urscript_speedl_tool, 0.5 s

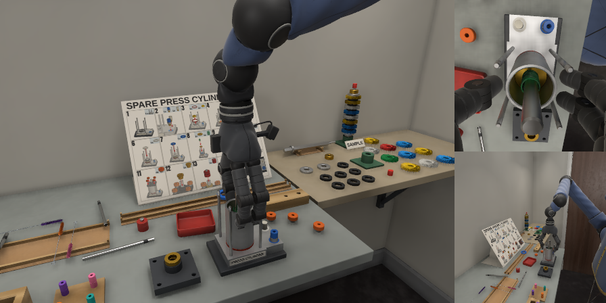R 16 315 510, 1 100 0, 35 0 -94, 65, tips 0 -44 176, 15 44 178, -15 44 178. Base. Camera 1234, -1 36 93, 100 2 0

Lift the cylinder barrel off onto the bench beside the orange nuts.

speedl(in_tool([0.000, 0.000, 0.049, 0.00, 0.00, 0.00]), a=5)
rq_move(170)
set_thumb([0.000, 0.006, -0.001])
set_index([0.000, -0.005, 0.000])
set_middle([0.000, -0.006, 0.000])
set_base([0.000, 0.000, 0.000])
